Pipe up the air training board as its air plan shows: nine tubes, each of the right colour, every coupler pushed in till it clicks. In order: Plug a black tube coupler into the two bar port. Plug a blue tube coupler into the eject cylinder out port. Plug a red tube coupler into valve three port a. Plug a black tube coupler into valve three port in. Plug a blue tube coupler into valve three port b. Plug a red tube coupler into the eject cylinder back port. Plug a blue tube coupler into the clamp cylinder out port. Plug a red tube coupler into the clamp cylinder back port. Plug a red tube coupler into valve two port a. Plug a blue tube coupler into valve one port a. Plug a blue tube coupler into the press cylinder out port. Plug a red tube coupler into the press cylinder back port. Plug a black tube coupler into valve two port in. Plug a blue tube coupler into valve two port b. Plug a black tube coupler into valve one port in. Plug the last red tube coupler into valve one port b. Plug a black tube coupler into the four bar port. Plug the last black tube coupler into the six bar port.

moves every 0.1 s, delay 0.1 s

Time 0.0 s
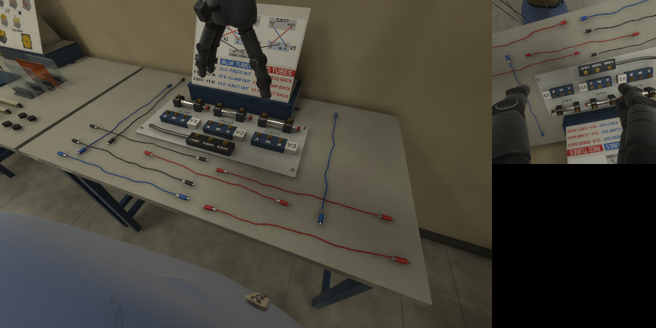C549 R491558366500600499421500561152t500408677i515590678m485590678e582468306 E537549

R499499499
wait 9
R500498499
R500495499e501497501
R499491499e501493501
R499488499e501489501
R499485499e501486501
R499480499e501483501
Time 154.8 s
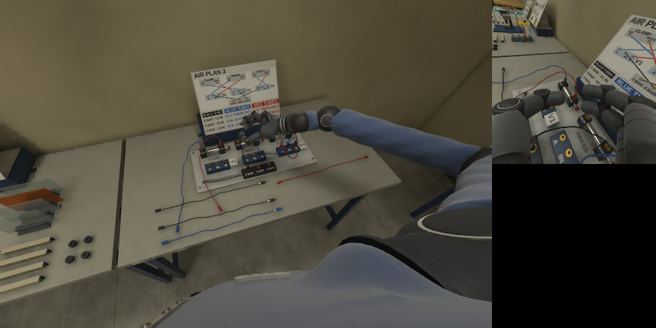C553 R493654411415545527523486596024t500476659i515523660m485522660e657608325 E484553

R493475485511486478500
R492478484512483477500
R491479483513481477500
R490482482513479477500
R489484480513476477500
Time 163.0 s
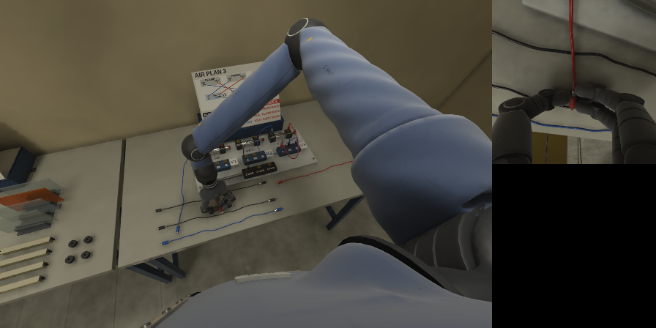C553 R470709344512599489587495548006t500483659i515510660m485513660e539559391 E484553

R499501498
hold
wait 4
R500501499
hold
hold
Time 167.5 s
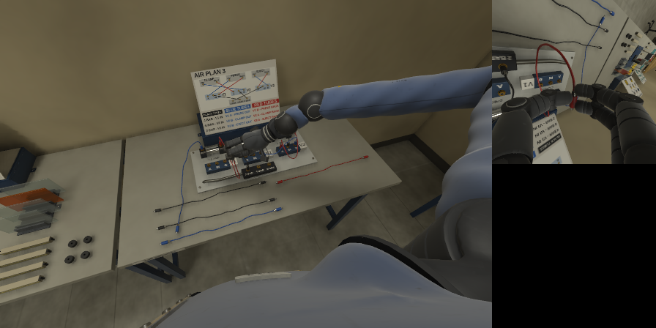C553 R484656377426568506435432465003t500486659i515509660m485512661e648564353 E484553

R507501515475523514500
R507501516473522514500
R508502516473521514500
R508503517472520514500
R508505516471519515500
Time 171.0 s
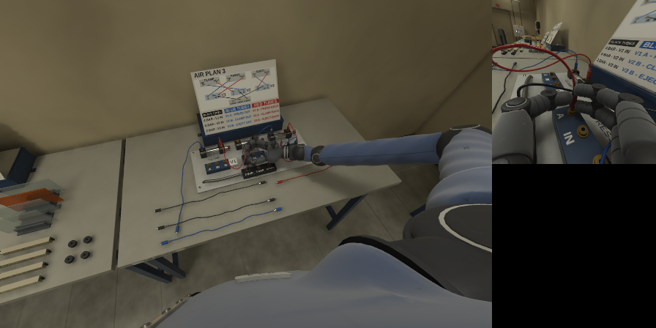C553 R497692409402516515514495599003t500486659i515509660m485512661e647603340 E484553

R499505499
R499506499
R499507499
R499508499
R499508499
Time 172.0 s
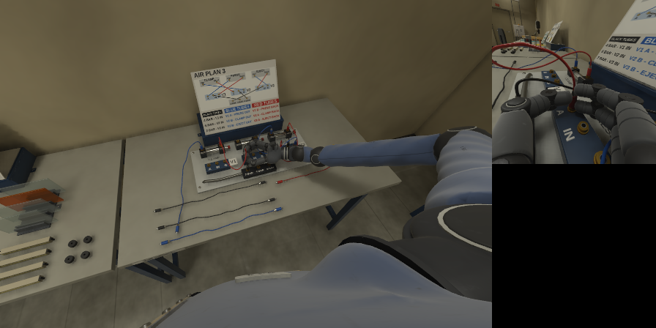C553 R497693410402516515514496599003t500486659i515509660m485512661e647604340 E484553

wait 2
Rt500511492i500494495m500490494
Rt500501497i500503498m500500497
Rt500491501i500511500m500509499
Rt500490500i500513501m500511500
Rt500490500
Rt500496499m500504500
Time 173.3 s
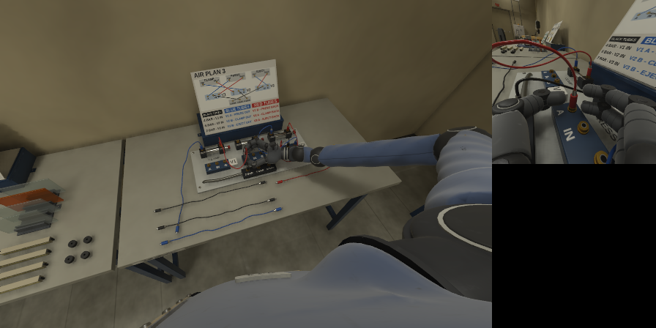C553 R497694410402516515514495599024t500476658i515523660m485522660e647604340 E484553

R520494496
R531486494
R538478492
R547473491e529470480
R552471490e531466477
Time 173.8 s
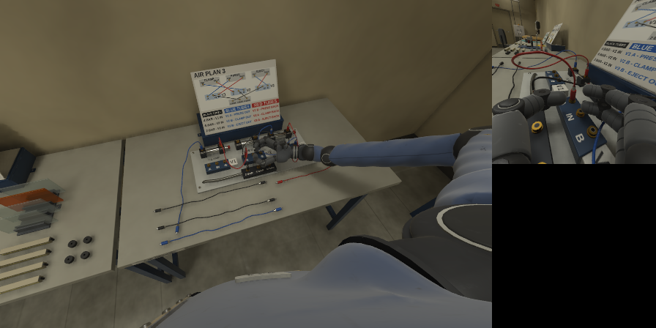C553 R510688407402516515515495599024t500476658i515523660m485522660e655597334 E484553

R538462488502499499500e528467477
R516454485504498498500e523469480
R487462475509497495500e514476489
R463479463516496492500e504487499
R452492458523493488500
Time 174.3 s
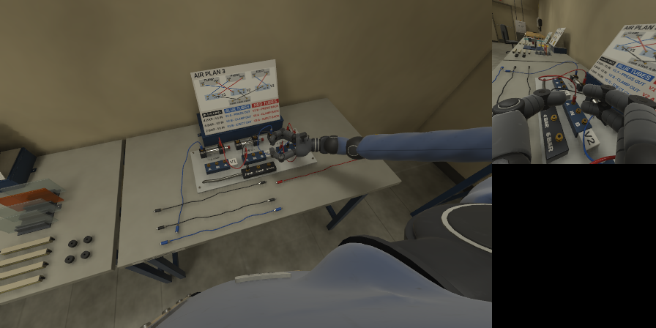C553 R523669400403519515513488598024t500476658i515523660m485523660e669579323 E484553

R453496458528490484500
R457497460530488482500
R460498463531486482500
R464498467530484483500
R465498468530482482500e483499524
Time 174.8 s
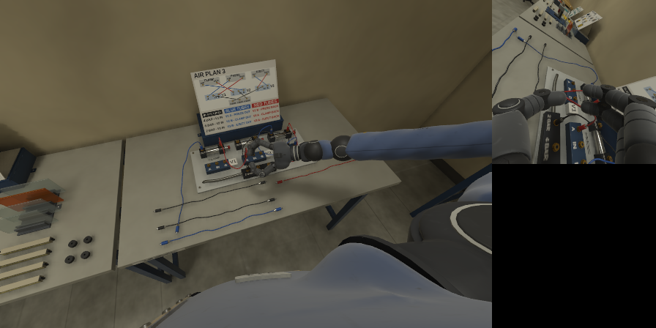C553 R499668378409539513486440579024t500476658i515523660m485523660e666579329 E484553

R466497470529481482500e480498528
R467498471528480483500e476500530
R469499473526479483500
R470498473525477483500
R469498473525475483500
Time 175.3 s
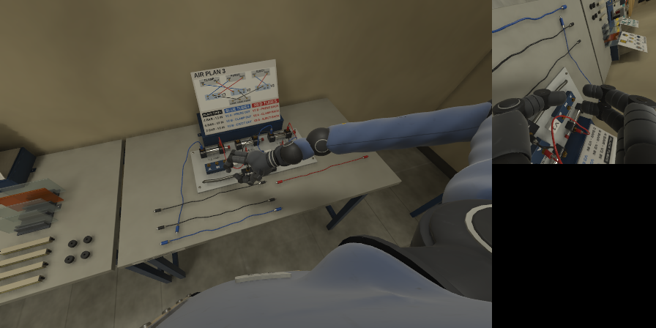C553 R482668362421560509443421525024t500476658i515523660m485523660e653580344 E484553

R469500473523475484500
R469500473522473484500e444493546
R469500474521472484500e438493546
R470501474519473485500e439507538
R472502475516474486500e437509533
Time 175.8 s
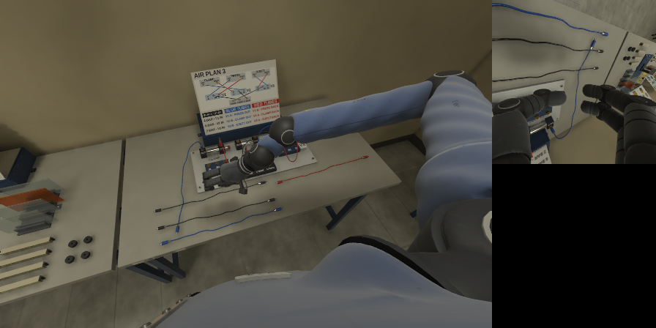C553 R466669348437578504428444459024t500476658i515523660m485523660e625579368 E484553

R473501476514475487500e432497533
R472501477513475488500e427487532
R472503476512474488500e423484528
R472505475511474488500e421484523
R471505475509475489500e422484517
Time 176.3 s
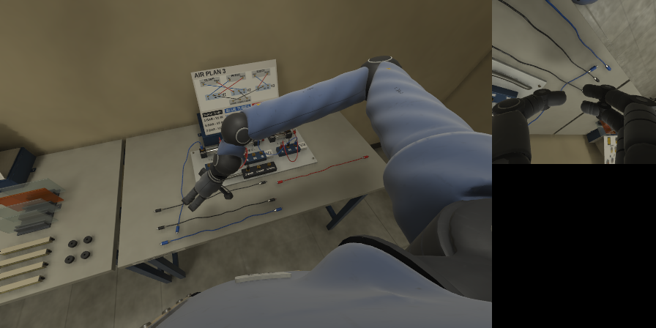C553 R453671335454589501451476416024t500476658i515523660m485523660e587578384 E484553

R471507474508475489500
R469509472508474489500
R468511471507473490500
R465517469505474490500
R463523467504476491500
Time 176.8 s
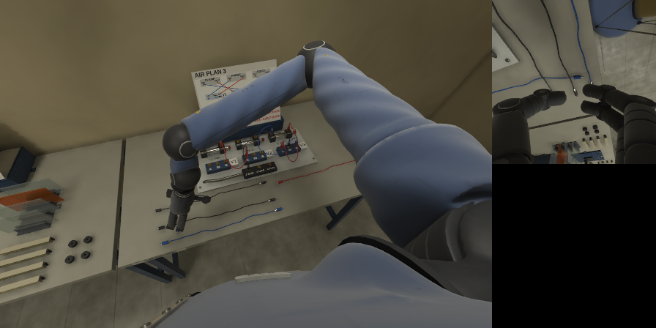C553 R438676321472596497497496400024t500476658i515523660m485523660e544572390 E484553

R466529469504479493500e433511485
R471533474503485495500e448516484
R479534480501492497500e466523485
R487531487500497499500e484524489
R493527492e494520493
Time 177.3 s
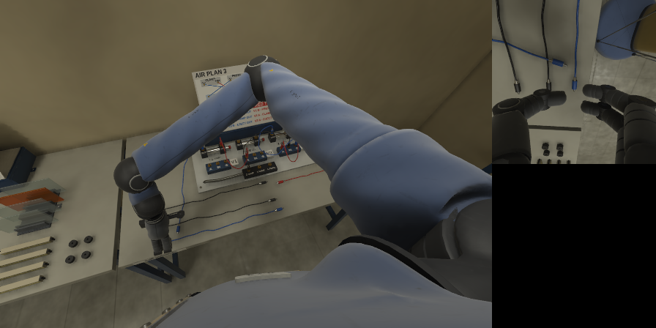C553 R422693307486599495530500405024t500476658i515523660m485523660e511580382 E484553

R496521496e500516496
R499514498
hold
hold
hold
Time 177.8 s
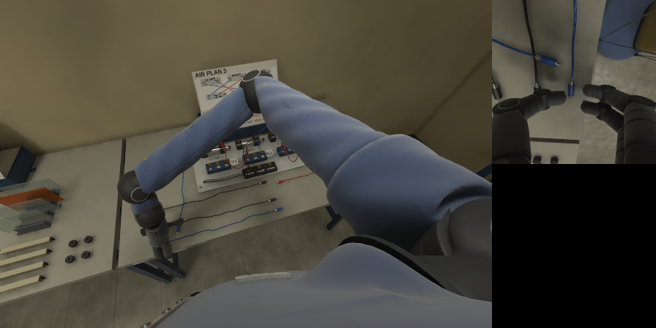C553 R420703305486599495530500405024t500476658i515523660m485523660e508587379 E484553

hold
R500500499
R500502499
R501504500
R502504501501501500500
R502504501
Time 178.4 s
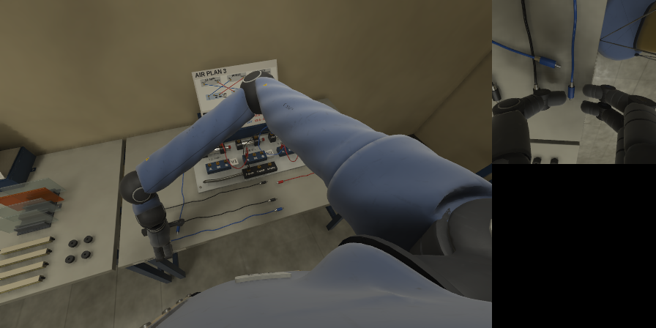C553 R420704305485599495530500405024t500476658i515523660m485523660e509587379 E484553

R501504501500501501500
R501504501
R501504501
R500504500
R500504499
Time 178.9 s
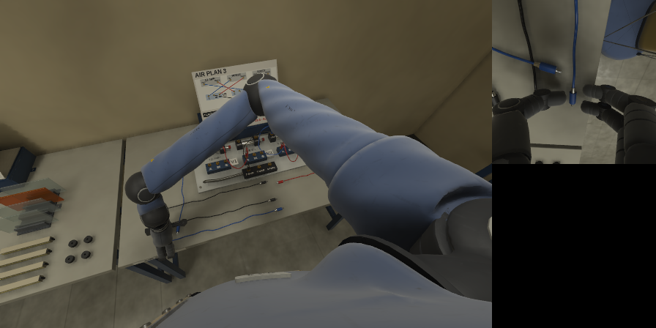C553 R421707306484599496529500404024t500476658i515523660m485523660e511589379 E484553

R499504498
R499504499
R499505499
R500505499
R500498499
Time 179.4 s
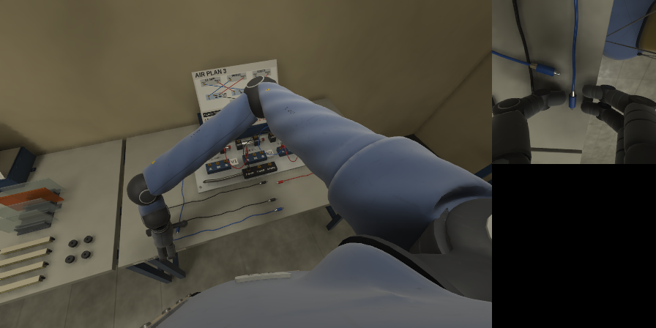C553 R421709306485599495529500404023t500476658i515522658m485523660e512591379 E484553

Ri500501503
hold
hold
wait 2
Rt500505500i500495500m500495500
hold
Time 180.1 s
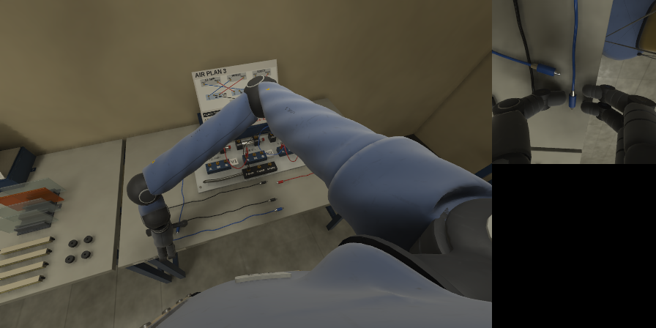C553 R421708306485599496529500404023t500476658i515522660m485522660e512591379 E484553

Ri500495500m500495500
Rt500503500i500495500m500495500
Rt500503500i500495500m500495500
Rt500503500i500495500m500495500
Rt500504500i500495500m500495500
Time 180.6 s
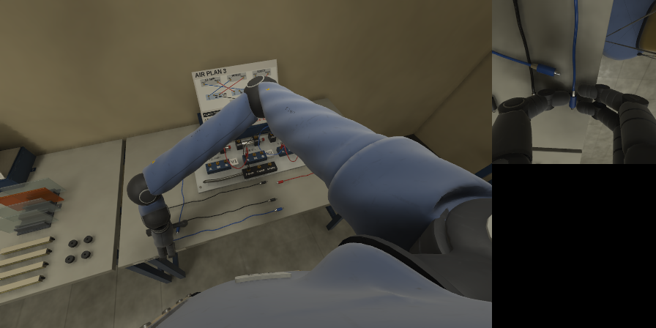C553 R421708306484599496529500404009t500483659i515514660m485514660e512591379 E484553

Rt500504500i500495500m500495500
Rt500499500i500495500m500500499
R499501499t500502499i500498499m500497499
Rt500506496i500496497m500495497
Rt500504498i500498499m500496499
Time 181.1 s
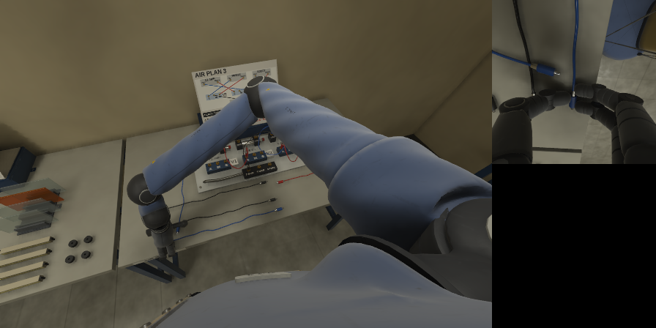C553 R421709306484599496529500404004t500484659i515510660m485512660e512591379 E484553

Rt500504498
R500501499t500505498i500497499m500495498
hold
hold
Rt500506497i500496498m500494497
R499502499
hold
R499501499t500507496i500495497m500493497
hold
Rt500508495i500494497m500492496
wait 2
Rt500510495i500493497m500491496
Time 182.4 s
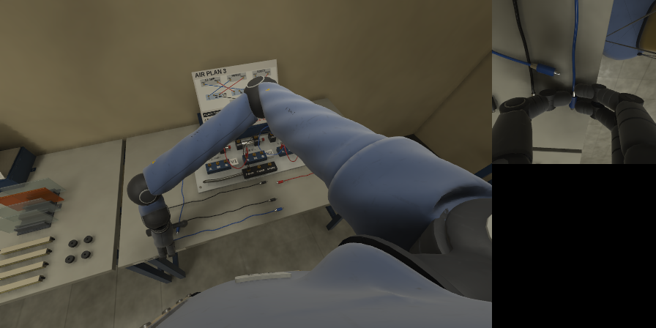C553 R421709306484599496529500404004t500485658i515509660m485512660e512591379 E484553

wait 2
R500488500t500511494i500492496m500490495
R501475501500501500500
R502463506500505501500t500512493i500491495m500488494
R504455511500511503500
R508452518498521506500t500513492
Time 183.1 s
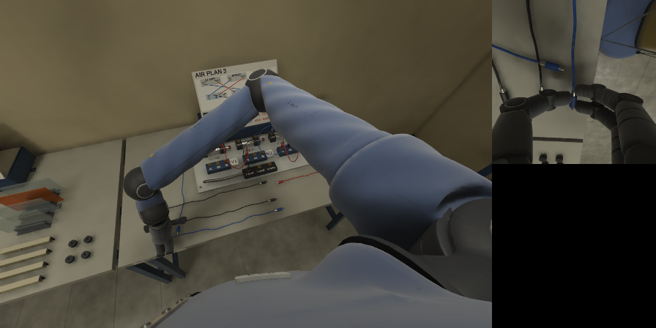C553 R422699308483599496526500403003t500485659i515509660m485512661e514585381 E484553

R510456523496531509500t500514491i500490494m500487493e546483515
R511464526495536512500e555492513
R511473526493536513500e558503507
R511481525491536513500e562512504
R509485524490535514500e564518500
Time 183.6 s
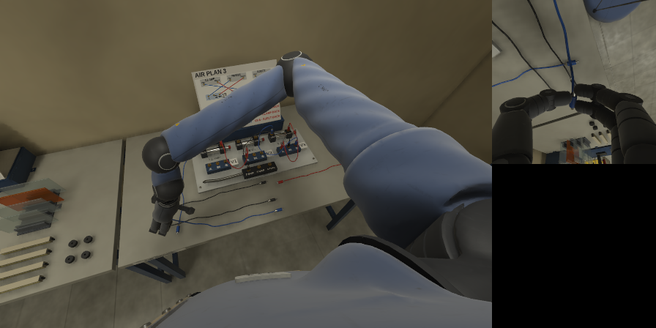C553 R427678321466594503471492405003t500485659i515509660m485512661e537578388 E484553

R509488524489535515500e567523496
R510490523487534516500e571528490
R510492524486533516500e574532486
R511494524484531517500e575534478
R510496523483530518500e576536473
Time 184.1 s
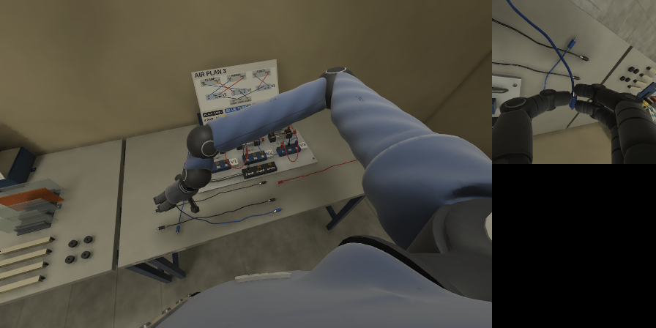C553 R431671335446584511426460446003t500485659i515509660m485512661e570590385 E484553

R510496523482530519500e573535468
R510497523481529520500
R510498523480527520500
R510499523478526521500
R510499524477525522500
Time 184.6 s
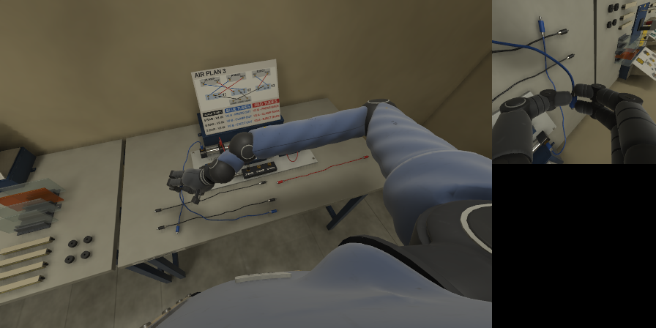C553 R436669348429568518432427509003t500485659i515509660m485512661e603606370 E484553

R510500525477523522500e546523461
R510501525476522522500e539519464
R510502526474521523500e534518465
R510502527474519523500
R511503528473517524500
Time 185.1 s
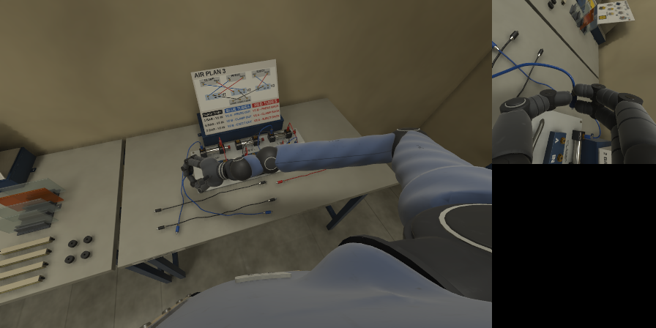C553 R441669363416549525478428566003t500485659i515509660m485512661e624618352 E484553

R512504531473516524500
R513506534473514524500e515513477
R514509538473512524500
R515513540476509520500
R514518538481506516500
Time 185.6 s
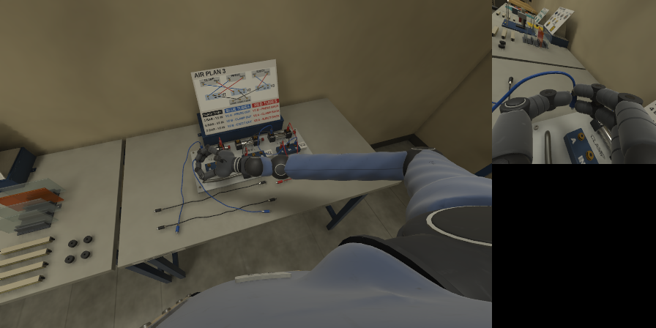C553 R447671381408525530523473593003t500485659i515509660m485512661e633625339 E484553

R510523529489504511500
R507527518495502505500e495511495
R503523509e495507498
R501517503500501500500e495506498
R499509499
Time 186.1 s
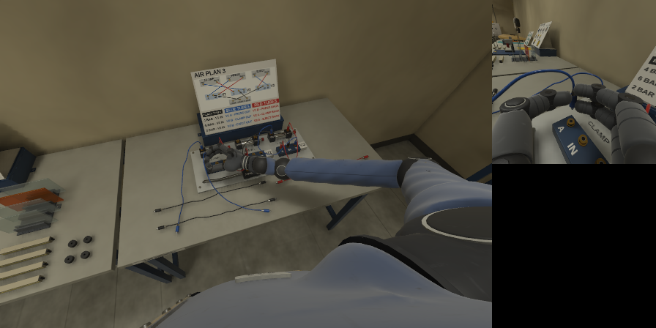C553 R453683396406516531531497595003t500485659i515509660m485512661e631631335 E484553

hold
hold
hold
R499500499
R499502499
R499503498500500499500
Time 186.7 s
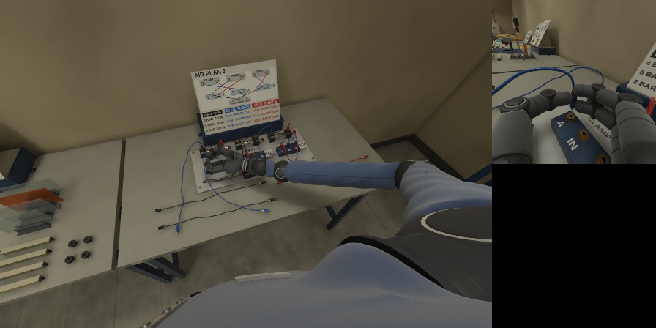C553 R453686396407516532532497595003t500485659i515509660m485512661e630632335 E484553

R499504498
R498504499500500499500
R498504499499500499500
R499504499
R500504498500500499500
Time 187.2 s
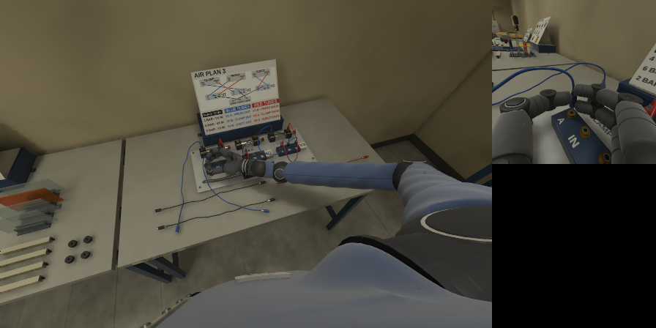C553 R452689396407518532532497595003t500485659i515509660m485512661e629633335 E484553

R499504498
R499504499
R499505499
R500505499
R500506499
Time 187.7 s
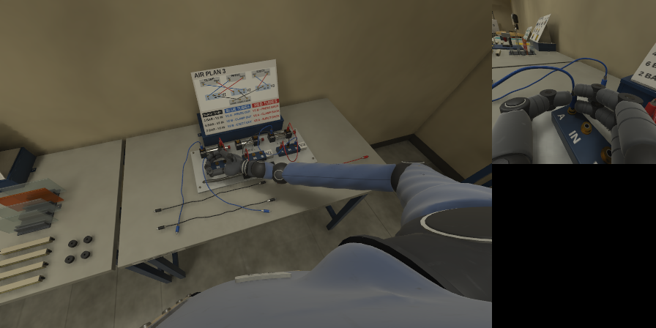C553 R452692396407518532532497595003t500485659i515509660m485512661e629634334 E484553

R500507499
R500508498
R499508498
R500508498
hold
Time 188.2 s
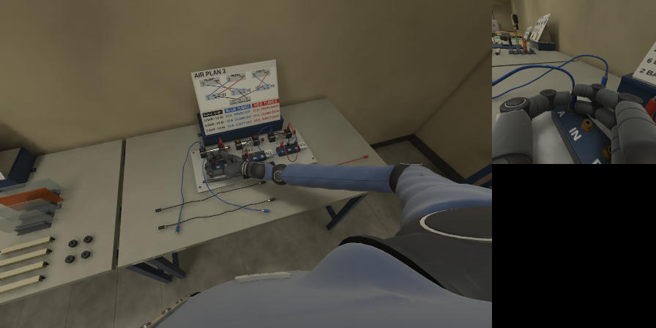C553 R452693396407518532532497595003t500485659i515509660m485512661e628635334 E484553

R499499499
hold
hold
hold
hold
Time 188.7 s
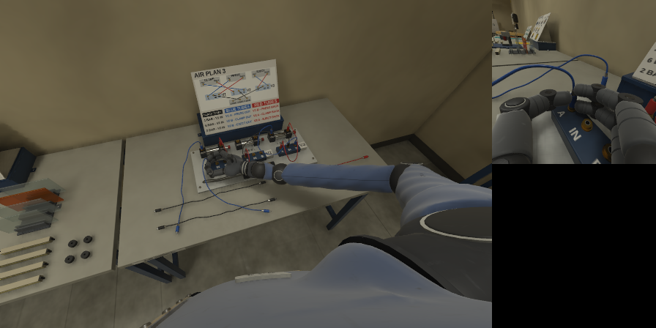C553 R452693396407518532532497595003t500485659i515509660m485512661e628635334 E484553

hold
R500499498t500513492i500491494m500488493
Rt500504496i500500497m500497496
Rt500494500i500510499m500507498
Rt500490501i500513500m500510499
Rt500489502i500513501m500511500
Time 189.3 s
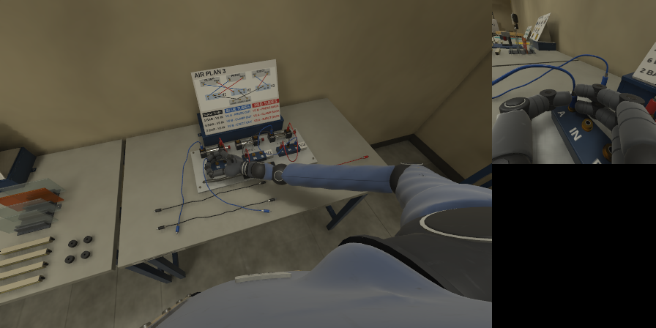C553 R452693396407518532532497595005t500485658i515511658m485513660e628635334 E484553

Rt500495500i500507501m500506501
hold
hold
hold
Ri500500501m500499500
R503494498
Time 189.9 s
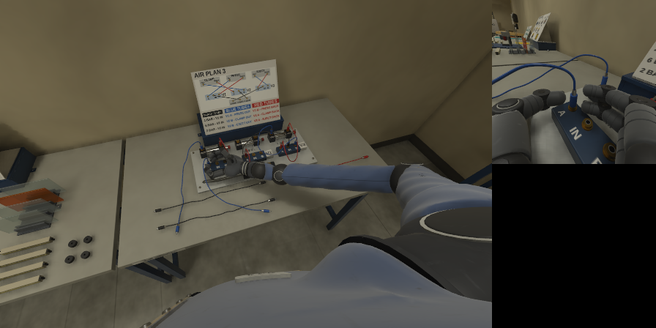C553 R452693396407518532532497595025t500475659i515523660m485523660e628635334 E484553

R509485495
R520480491i500499500
R534480487
R546481483e541470484
R554483480e545464481
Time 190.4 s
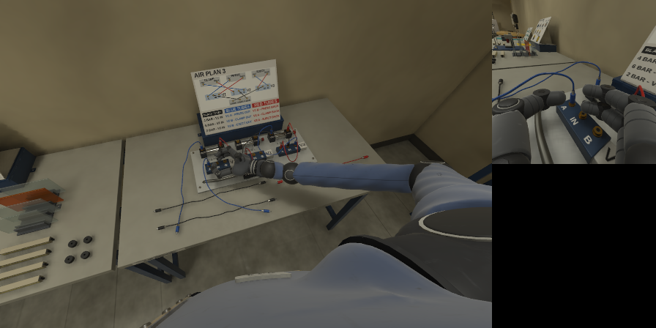C553 R464685391407519532532497595025t500475659i515523660m485522660e638629330 E484553

R549478481506499499500
R534465485515497496500
R520463487525494492500
R512475486533492488500
R510486485538492487500
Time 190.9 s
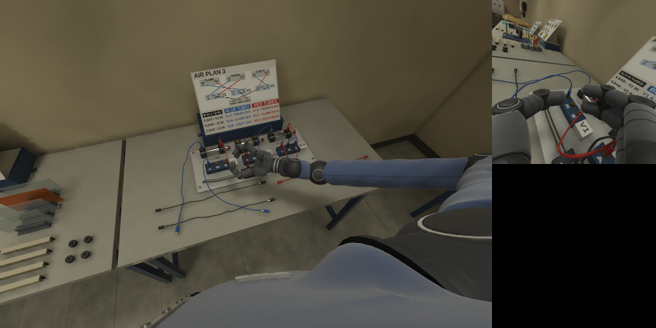C553 R484671383407519532525468591024t500475659i515522660m485522660e657610323 E484553

R510493485539492487500e510485496
R509497485540492487500e509487497
R508498486540492487500e508489496
R508499487539492487500
R508499488539492486500
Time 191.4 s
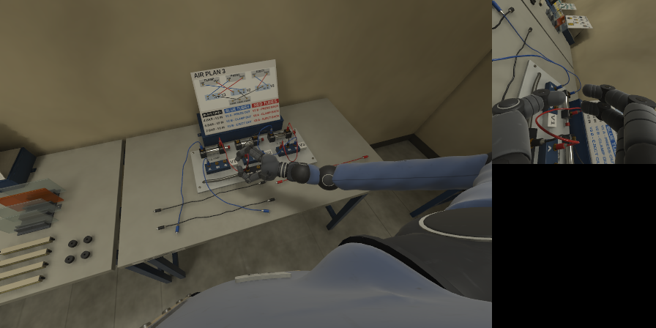C553 R490668376407518532498411545024t500475659i515522660m485522660e663602320 E484553

R507499488539492486500
R506498489540492486500
R506499489540492486500
R506499489539492487500
R506499489539492486500e505490499
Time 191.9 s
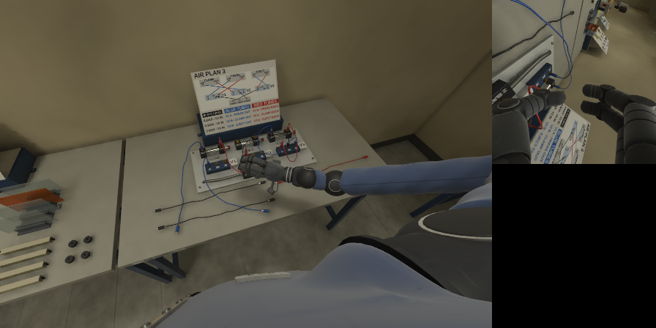C553 R494669370407518532472409471024t500475659i515522660m485522660e666599318 E484553

R506499489539492485500
R505499491538492485500
R506500490538492484500
R506499490538491483500
R506499490537491482500
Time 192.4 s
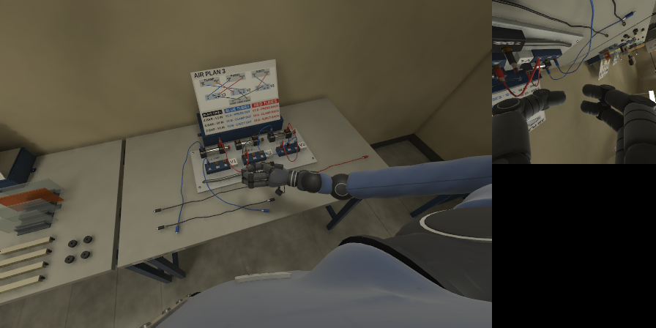C553 R498669365408521532462463415024t500475659i515522660m485522660e669594316 E484553

R505499490536490481500
R505499490536489480500
R505499490535489480500
R505499490534488479500e506484499
R505499490533487478500e505484500
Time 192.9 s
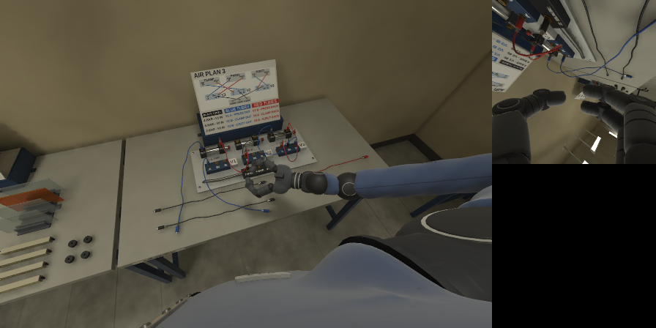C553 R501669360411532532481538410024t500475659i515522660m485522660e671588315 E484553

R505500491533485476500e505485499
R505500490532484476500e504487499
R505499490530483476500
R505500490528481476500
R504500490527480475500
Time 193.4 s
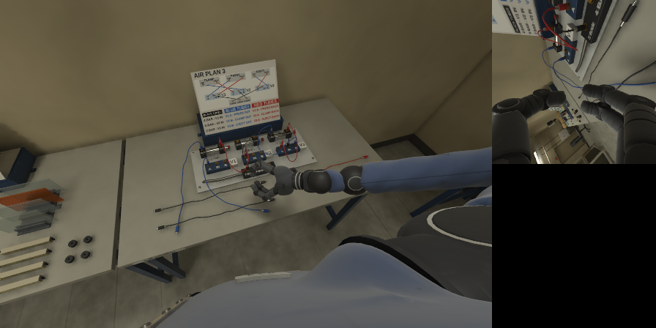C553 R505670356420550532531581450024t500475659i515522660m485522660e673582315 E484553

R504502490526479474500
R504501490525477474500
R505501491523476474500
R504502491521475473500
R504504490519473473500e484500526
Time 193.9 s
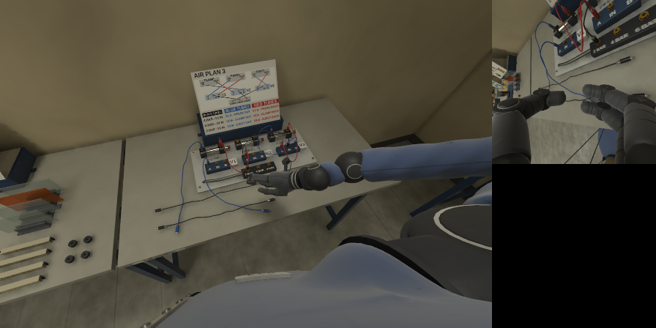C553 R508672351436570530576564512024t500475659i515522660m485522660e671580319 E484553

R503504490516472473500
R503505490514471472500
R503507490512470471500
R503508491509471472500
R503508492505473474500e439501561
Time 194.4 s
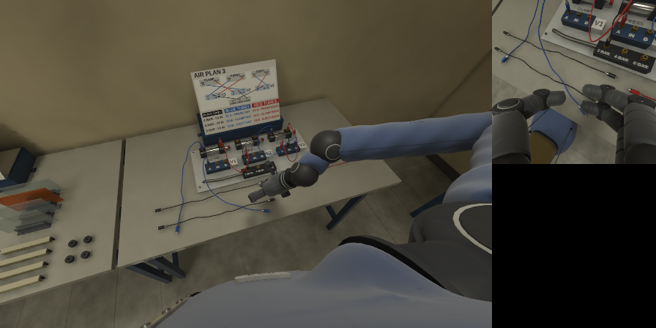C553 R511676346460588525572514568024t500476659i515522660m485522660e657584339 E484553

R503509492503476475500e435499560
R502509493501481478500
R501508494499485482500
R501509494498487483500e449494535
R501509493497488483500e444479539
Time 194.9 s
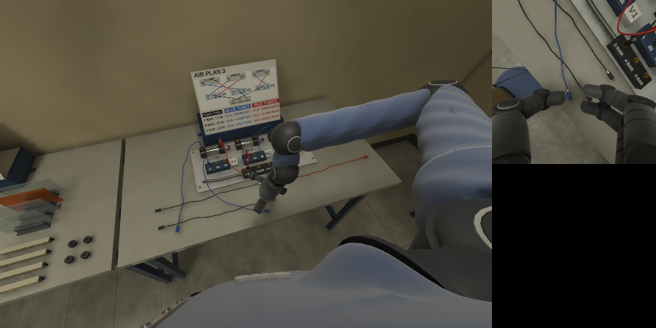C553 R515681342485597518540489591024t500476659i515522660m485522660e629585364 E484553

R500514493496491483500e435470540
R501521492494494481500e429472538
R502525492494497481500e427476532
R502528492496499486500e442483522
R502529493498500493500e460487512
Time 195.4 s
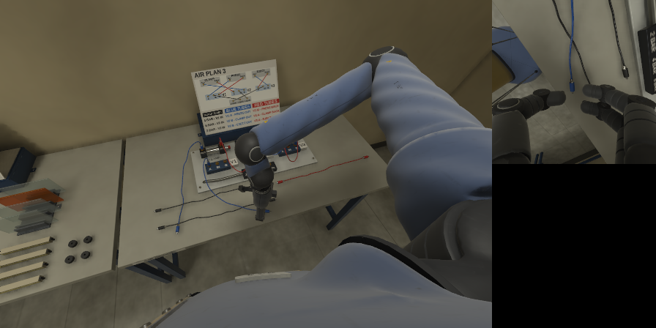C553 R517692339513599510522487597024t500476659i515522660m485522660e593573384 E484553

R502526495498501497500e476489507
R501518498e485489504
R500509498e494494501
R499502498500500500500
hold
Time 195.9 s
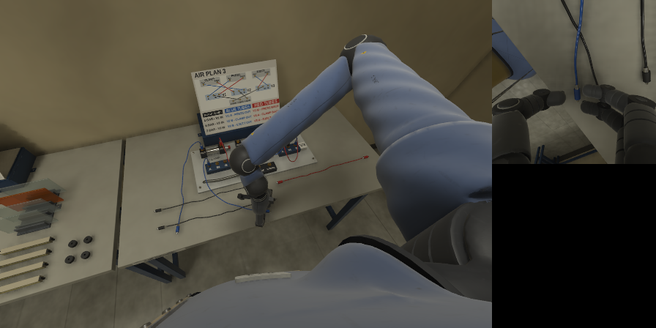C553 R518703338518598508522488597024t500476659i515522660m485522660e578568388 E484553

hold
hold
R500501500501498500500
R500503501501495500500
R500503501501492500500
R500502501502490500500
